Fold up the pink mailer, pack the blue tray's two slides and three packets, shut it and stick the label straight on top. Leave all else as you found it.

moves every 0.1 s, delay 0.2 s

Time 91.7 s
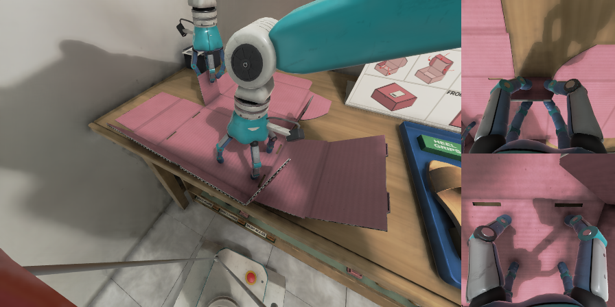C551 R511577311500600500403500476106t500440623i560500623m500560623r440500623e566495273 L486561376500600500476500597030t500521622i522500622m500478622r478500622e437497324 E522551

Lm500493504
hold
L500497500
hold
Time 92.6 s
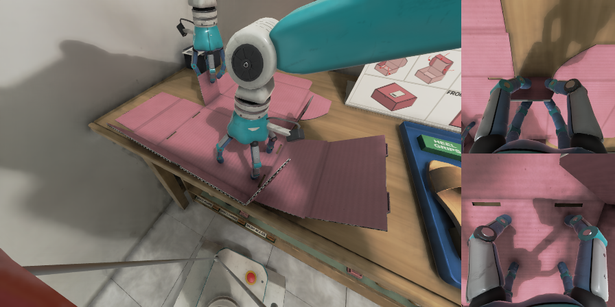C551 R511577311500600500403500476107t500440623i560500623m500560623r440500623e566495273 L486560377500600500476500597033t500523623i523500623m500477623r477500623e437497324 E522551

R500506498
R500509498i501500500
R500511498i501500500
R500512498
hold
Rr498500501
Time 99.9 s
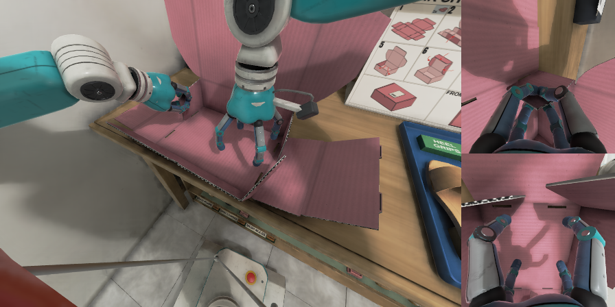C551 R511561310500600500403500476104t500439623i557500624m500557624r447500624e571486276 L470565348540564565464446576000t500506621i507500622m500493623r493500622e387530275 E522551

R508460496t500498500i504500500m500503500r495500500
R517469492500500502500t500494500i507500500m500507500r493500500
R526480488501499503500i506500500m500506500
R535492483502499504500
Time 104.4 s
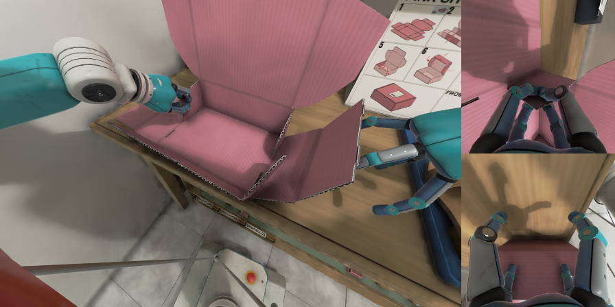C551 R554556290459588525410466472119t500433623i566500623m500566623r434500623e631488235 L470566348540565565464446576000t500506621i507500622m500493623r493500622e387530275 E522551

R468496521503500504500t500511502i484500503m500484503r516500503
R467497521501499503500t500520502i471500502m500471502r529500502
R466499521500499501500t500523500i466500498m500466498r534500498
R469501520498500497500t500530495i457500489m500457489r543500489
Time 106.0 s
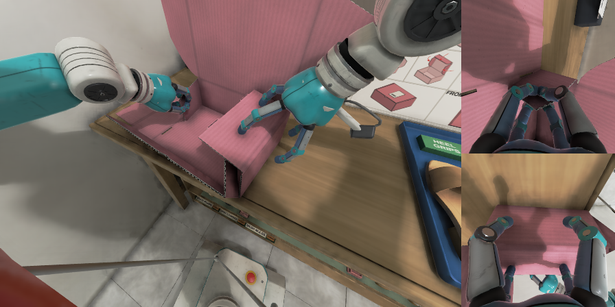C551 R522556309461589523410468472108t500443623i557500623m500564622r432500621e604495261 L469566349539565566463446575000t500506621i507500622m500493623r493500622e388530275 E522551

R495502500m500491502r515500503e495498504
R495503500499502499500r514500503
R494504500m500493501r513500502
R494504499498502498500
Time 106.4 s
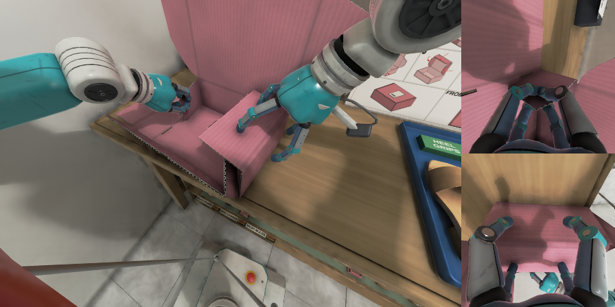C551 R521555309462589524409468473102t500443623i557500623m500559623r439500622e603494262 L469566349539565566463446575000t500506621i507500622m500493623r493500622e388530275 E522551

R494505499i496500500r507500501
R493506499498502497500t500509500i485500500m500486500r515500500
R493506500498502497500t500517499i473500498m500477498r525500498
R497507500497501496500t500500499i503500500m500505500r498500500
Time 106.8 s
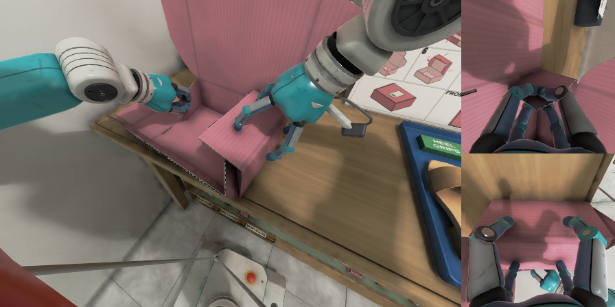C551 R518555309462589525408468476097t500443623i557500623m500553623r444500623e602494263 L469566349539565566463446575000t500506621i507500622m500493623r493500622e388530275 E522551

R500509500496500495500t500495500i508500500m500509500r493500500
R500500501500500500500t500494500i509500500m500511500r491500500 L500500501500500500500
R500499501t500497500m500510500r490500500
R500499501499500500500i501500500m500502500
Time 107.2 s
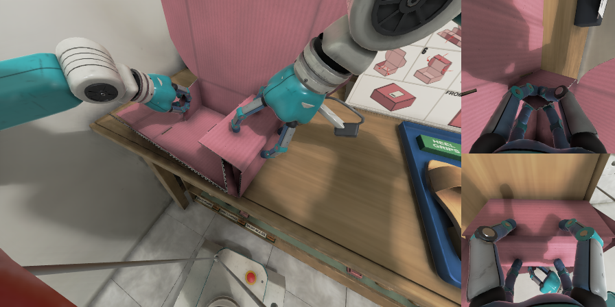C551 R517555309466591524407471478090t500446623i552500624m500550623r450500623e599494265 L469566349539565566463446575000t500506621i507500622m500493623r493500622e388530275 E522551

Rt500501500m500498500
hold
R501501500m500497500
Rm500498500 L500502499
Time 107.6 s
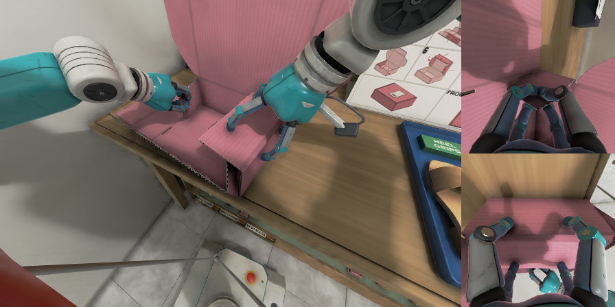C551 R516555309464590524407470477101t500444623i557500623m500558623r441500623e599494264 L470565349539564567462445575000t500506621i507500622m500493623r493500622e388530274 E522551

Rt500505500i494500500m500492501r508500501
R501502500499500498500t500506500i493500500m500491501r509500501
R502503499498501496500t500503500i496500500m500494501r507500501
R503506499496501495500t500499500i502500500m500498500r503500500
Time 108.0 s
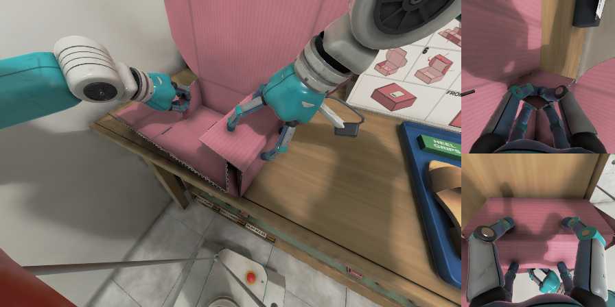C551 R516555309464590524407470477099t500445623i554500623m500558623r441500623e599494264 L469565349539564566462445575000t500506621i507500622m500493623r493500622e388530275 E522551

R503508499496500494500t500498500i501500500m500497500r503500500
R504510499496500494500t500502501i496500500m500493501r507500501
R504509498496500495500t500507500i489500500m500486501r514500501
R505509498496501495500t500501500i502500500m500496501r504500501
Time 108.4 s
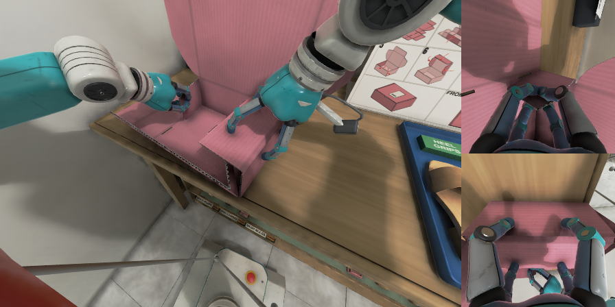C551 R517556309470593521406474479100t500445623i554500623m500559622r442500622e597493266 L470565349539564566462445575000t500506621i507500622m500493623r493500622e388530275 E522551

R505509498497501495500t500498500m500495501r505500501
R505510498497500495500t500496500i508500500
R504511498497500496500i504500500m500494501r505500501
R505512497497501496500i501500500m500493501r506500501
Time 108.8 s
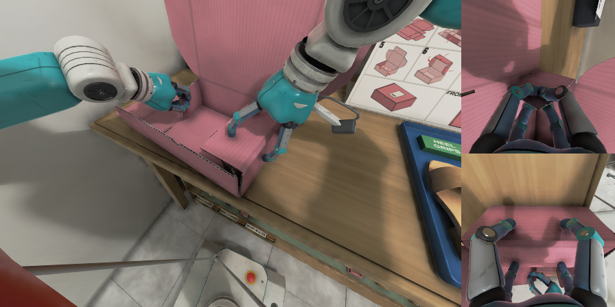C551 R517558309474595519405478480099t500446623i553500624m500559622r442500623e595493267 L470565349539564566462445575000t500506621i507500622m500493623r493500622e388530275 E522551

R500499500500500500500m500492502 L500499500500500500500
Rm500491502r507500502
Rm500491501r507500501
hold
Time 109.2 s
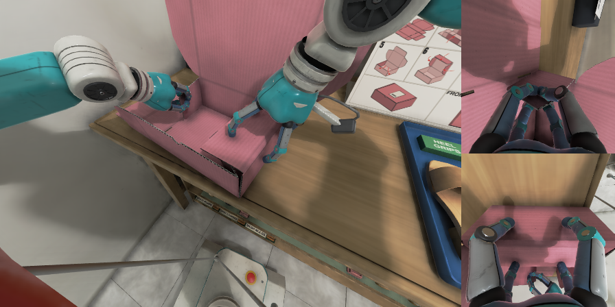C551 R517557309473594519405477479098t500445623i555500624m500557623r444500623e595493267 L470565349539564567462445574000t500506621i507500622m500493623r493500622e388530275 E522551

hold
Rm500493501
hold
R503501499
R503500498
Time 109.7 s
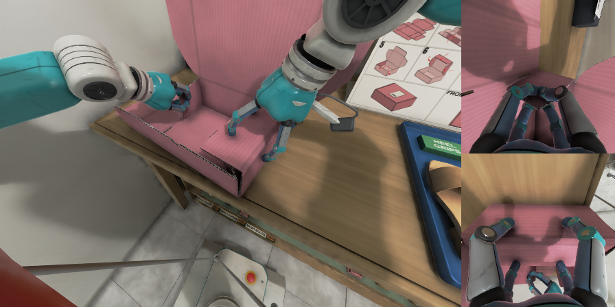C551 R517557309473595519405477479097t500445623i555500624m500555623r445500623e594492267 L470565349539564567462445575000t500506621i507500622m500493623r493500622e388530275 E522551

R503499498
R503499499
R502499499
R502500499m500494500
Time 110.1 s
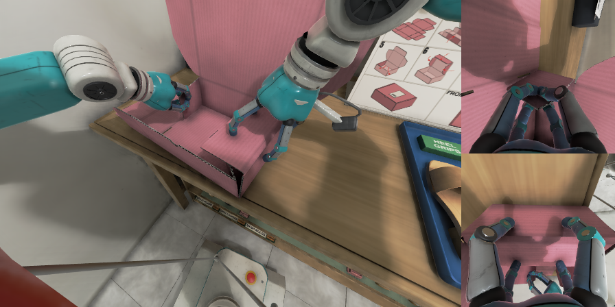C551 R517556309473595518405477479096t500445623i555500624m500554624r447500623e595492267 L470565349539564567462445575000t500506621i507500622m500493623r493500622e388530275 E522551

Rr502500500
Rm500495500r501500500
Rm500496500
R502503499r500500501
R502505499499500498500m500497500r499500500
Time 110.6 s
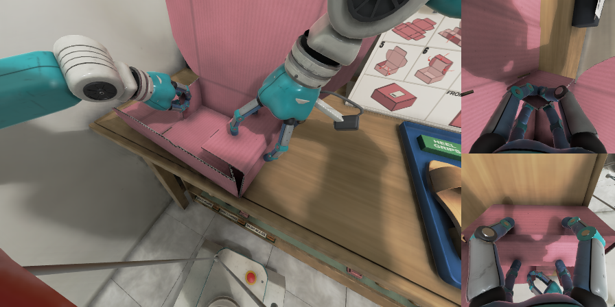C551 R517556309474595518405477479095t500445623i555500624m500553623r448500623e595492267 L470565349539564567462445575000t500506621i507500622m500493623r493500622e388530275 E522551

R503507498
R504509497498500497500m500497500r499500500
R504511497
R504512496497500497500
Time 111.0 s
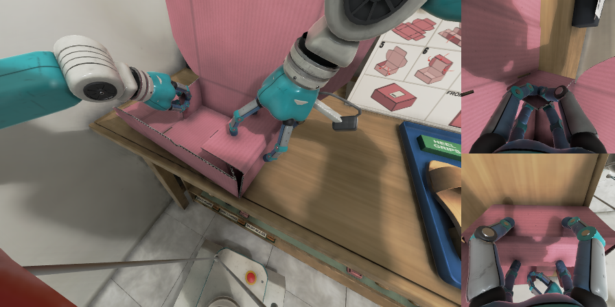C551 R517557309474595518405478479096t500445623i555500624m500555623r446500623e594492267 L470565349539564567462445575000t500506621i507500622m500493623r493500622e388530275 E522551

R505512496497500496500
R500499500500500500500 L500499500500500500500
Rm500494502r504500501
Rm500494502
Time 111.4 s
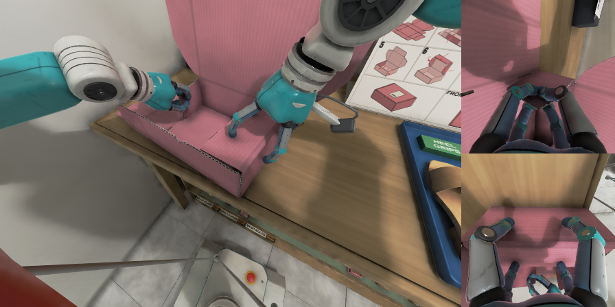C551 R517558309475595517405478480098t500445623i555500624m500556622r443500623e594493267 L470565349539564567462445574000t500506621i507500622m500493623r493500622e388530275 E522551

Rr504500500
Rr503500500
hold
hold
R502503499m500497500
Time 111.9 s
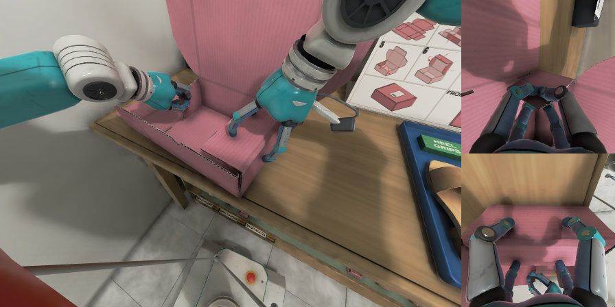C551 R517557309473595518405477479095t500445623i555500624m500554624r446500623e594493267 L470565349539564567462445574000t500506621i507500622m500493623r493500622e388530275 E522551

R503505498499500498500
R504507498499500497500r501500500
R504509497499500496500m500497500
R504510497498500496500
R504508497
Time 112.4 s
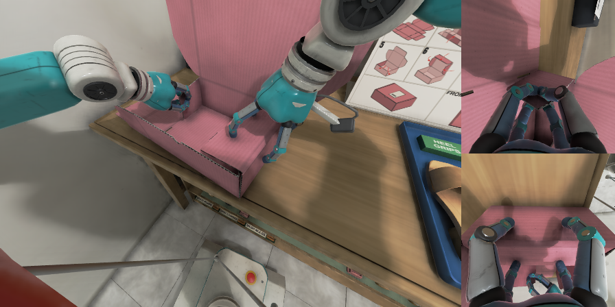C551 R517558309475595517405478480096t500445623i555500624m500555623r446500623e594493267 L470565349539564567462445574000t500506621i507500622m500493623r493500622e388530275 E522551

R503507497499500497500r499500500
R503507498499500497500
R504509497498500497500
R504510497
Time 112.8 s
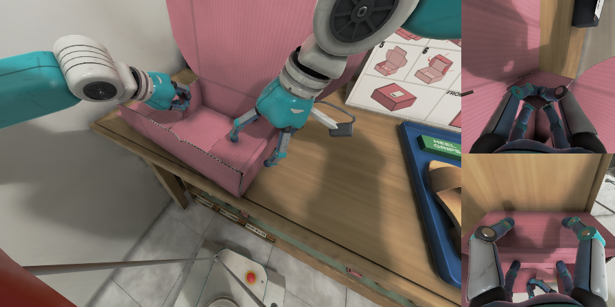C551 R518560309477596516404480480097t500445623i555500624m500555623r446500623e593494267 L469565349539564567462445574000t500506621i507500622m500493623r493500622e388530275 E522551

R500499500500500500500m500496502 L500499500
R500498500500500499500
Rr502500501
Rm500496501
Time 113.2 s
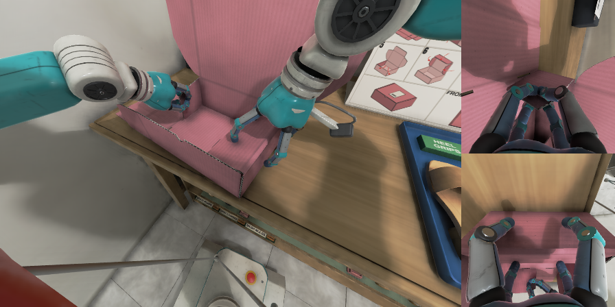C551 R518560309476596516404479480097t500445623i555500624m500555623r444500623e593494267 L470565349539564567462445575000t500506621i507500622m500493623r493500622e388530275 E522551

Rr501500500
hold
R501501499t500502500i498500500m500496500r502500500
R502503498500500498500t500506500i493500500m500493500r507500500
R502505498499500497500t500514500i481500499m500481499r519500499
R502506498498500496500t500521498i470500496m500470496r530500496
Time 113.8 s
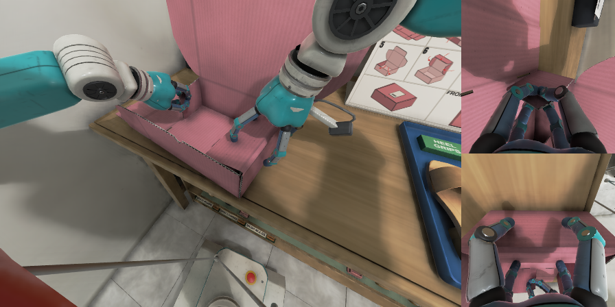C551 R518560309477596516404480480096t500445623i555500624m500555624r446500623e593493267 L470565349539564567462445575000t500506621i507500622m500493623r493500622e388530275 E522551

R502506499t500496500i505500500m500503500r496500500
R502505499499500497500t500489500i513500500m500512500r486500500
R502505499499500497500t500495500i509500500m500509500r489500501
R501505498497500496500t500497499i506500499m500509499r493500499
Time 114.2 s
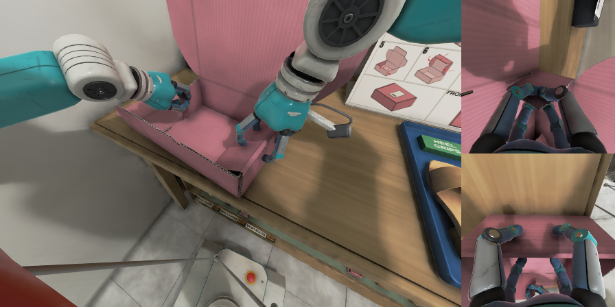C551 R518562308480597514403483481064t500460623i538500623m500538623r464500622e591494268 L470565349539564567462445575000t500506621i507500622m500493623r493500622e388530275 E522551

R501505498496500494500i502500500r498500500
R501505498496500494500t500498500i502500500
R502503499497500495500
R501501499499500498500m500500501r501500500
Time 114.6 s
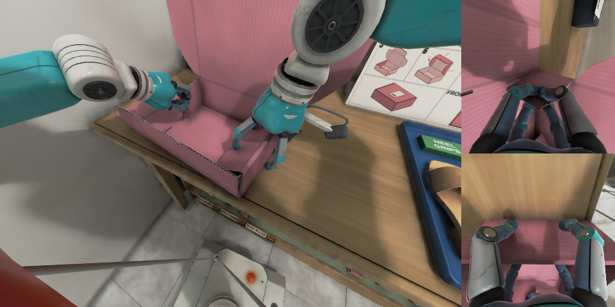C551 R519565308486598510403488481090t500450623i550500623m500553623r448500623e588494269 L470565349539564567462445575000t500506621i507500622m500493623r493500622e388530275 E522551

Rm500499500r502500500
Rm500497500
Rt500501500i499500500m500501500r501500500 Lt500471475i463500460m500541455r538500459
R501502500498500498500t500504500i493500500m500493501r508500500 Lt500472477i464500463m500539458r537500462
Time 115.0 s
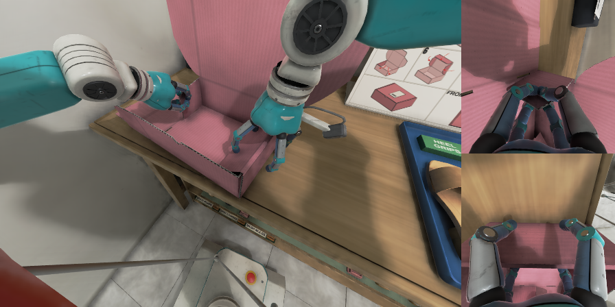C551 R519566307490599508402491481092t500449623i551500623m500555623r447500623e586494270 L470565349539564567462445575000t500506621i507500622m500493623r493500622e388530275 E522551

R502505499497500495500t500506500i490500500m500489501r511500500 Lt500473478i465500465m500539460r536500464
R501507499495500493500 Lt500474479i466500467m500538462r535500466
R501509499494500491500t500505500i493500500m500491500r509500500 Lt500474480i467500468m500537463r535500467
R501511499496500493500t500504500i494500500m500492500r508500500 Lt500475480i467500469m500537464r534500468
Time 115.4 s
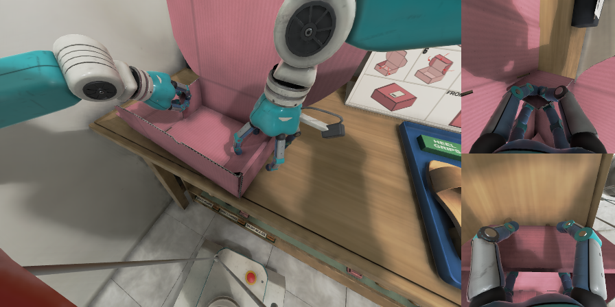C551 R520567307494600505402495481083t500454623i544500623m500551623r452500623e584494270 L470565349539564567462445574000t500506621i507500622m500493623r493500622e388530275 E522551

R501512498t500507499i492500499m500490499r510500499 Lm500537465
R501510498t500507499i492500499m500490499r510500499 Lt500475481i468500470
R500505499t500500501i504500500m500498500r499500501 Lm500536466r534500469
R500501500t500497501r496500501 Lr533500469
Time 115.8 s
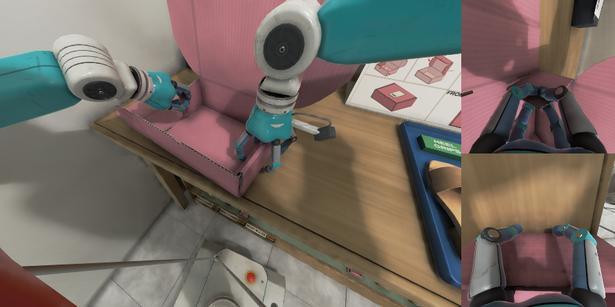C551 R520572307502600500402502482068t500460623i536500623m500542623r461500622e578495271 L470565349539563567462445574000t500506622i507500622m500493623r493500622e388530275 E522551

Rr494500501
Rt500501500i499500500m500500501r499500500
Rt500505499i492500499m500493499r508500499
R499499500t500511498i484500497m500485497r517500497
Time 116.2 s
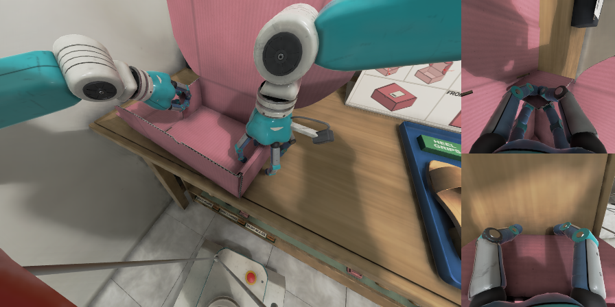C551 R520573307502600500402502482069t500459623i541500623m500541623r458500623e578496271 L469565349539563567462445574000t500506622i507500622m500493623r493500622e388530275 E522551

Rt500501500i501500500m500498500r502500500
Rt500500501i503500501r498500501
R500499500m500502501r497500501
R499499500t500502500i500500501
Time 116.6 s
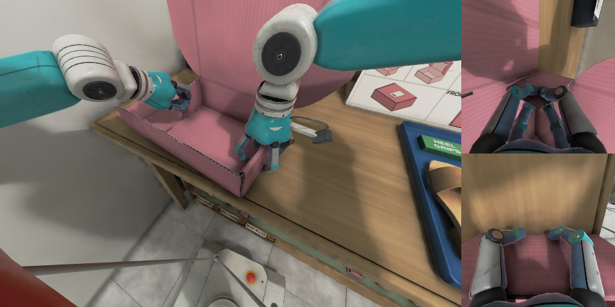C551 R520573307502600500402502482057t500465622i533500622m500536622r465500622e578496271 L470564349539563567462445574000t500506622i507500622m500493623r493500622e388530275 E522551

R498498501t500504499i494500499m500493499r506500499
R497497502t500510497i485500496m500485496r515500496
R498497501t500516494i475500491m500474491r526500491
R500498499t500523490i468500483m500466483r534500483
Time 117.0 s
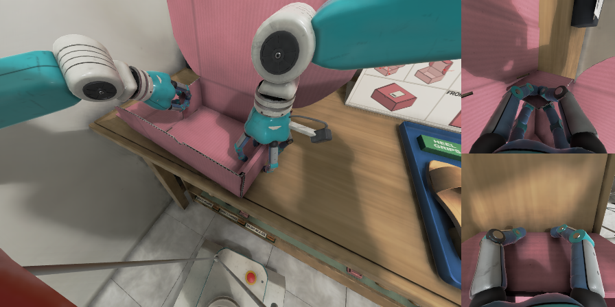C551 R520573307501600500402502482056t500467623i533500623m500536623r465500623e577496271 L470564349539563567462445574000t500506622i507500622m500493623r493500622e388530275 E522551

R501498499t500521490i468500482m500472486r528500486 Li468500471m500536467r533500470
R502498499m500474487r526500487 Lt500478484i472500476m500532473r530500475
R501498499t500517492i472499484m501483493r517499492 L500500499t500490495i487500492m500515491r514500492
R501498499t500513495i477500487m500484493r516500492 L501499498t500501500i501500500m500499500r499500500
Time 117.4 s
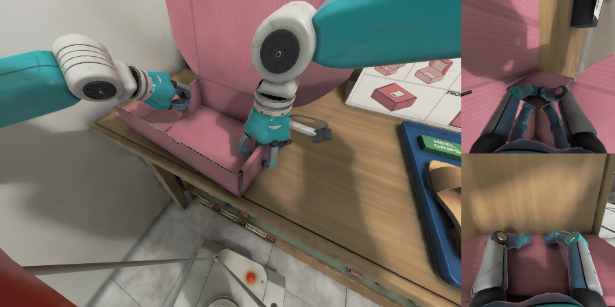C551 R520573307502600500402502482015t500483617i516500617m500512614r489500614e577496271 L469564350539563567462445574000t500506622i507500622m500493623r493500622e388530275 E522551

R502498499t500514494i476500486m500483491r517500490 Lt500502500i502500500m500498500r498500500
R502499499i475500485m500482490r518500489 L501498499t500503500i503500500m500497500r497500500
R502499498t500514492i475500484m500482489r518500488 L500495499t500503499i504500499m500497499r497500499
Ri475500483m500482488r518500487 L499491498t500511500i511500500m500488499r490500500
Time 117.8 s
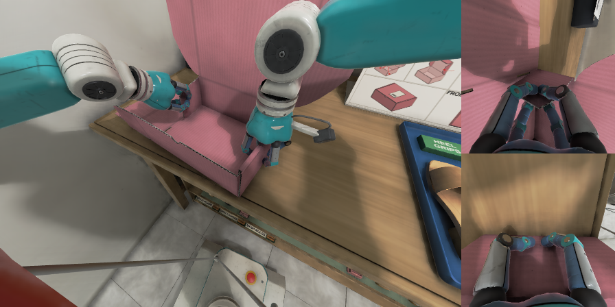C551 R521572307501600500402502481012t500485618i515500619m500511616r490500616e578496271 L469564349539564567462445574006t500509623i509500623m500490624r490500623e388530275 E522551

R502498498i475500482 L498488497t500519499i517500500m500481498r483500500
R502498498 L498486497t500515500i514500501m500485499r486500501
R501499498499500499500 L497486497t500508501m500492500
R500498499498500498500t500511494i480500487m500487492r513500491 L498485497t500501501
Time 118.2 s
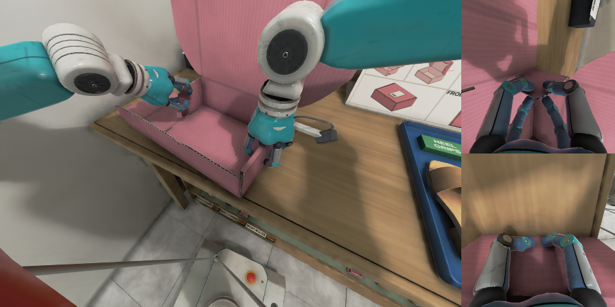C551 R521572306501600500402501481012t500485619i515500619m500511617r490500617e579496271 L469561348539564567462445575032t500523622i521500622m500478623r479500622e387529275 E522551

R499498500498500497500t500507496i484500491m500491495r509500495 L498486496
R499498500498500497500 L498486496
R499498500498500497500t500508496 L497486496
R499498500498500497500t500511494i481500488m500488493r512500492 L497486497
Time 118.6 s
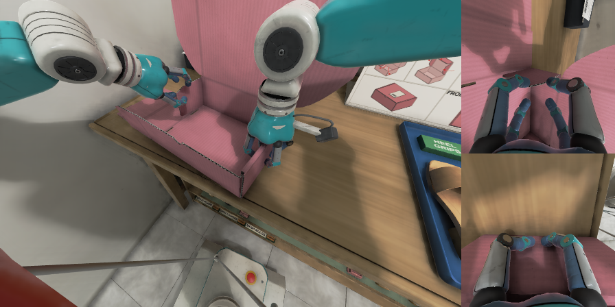C551 R521572306504600498402504481013t500484619i515500619m500511617r490500617e578496271 L468555347539564567462445575041t500527623i526500623m500473623r474500623e385527276 E522551

Rt500513492i478500485m500485490r515500490 L498490498
Rt500516490i475500482m500482488r518500487
R500498499
hold
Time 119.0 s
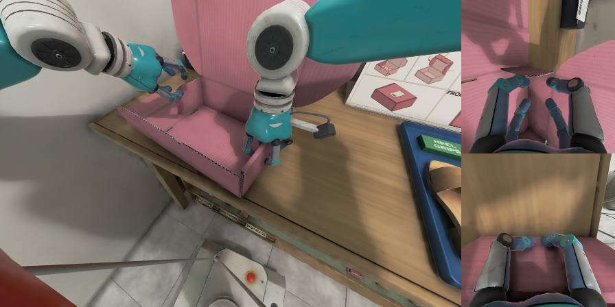C551 R521572306507600496402506482013t500484619i515500619m500511617r490500617e576495272 L467551346539564567462445575041t500527623i526500623m500473623r474500623e383525277 E522551

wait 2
L500499498
R500498498 L501498498
L501498498
hold
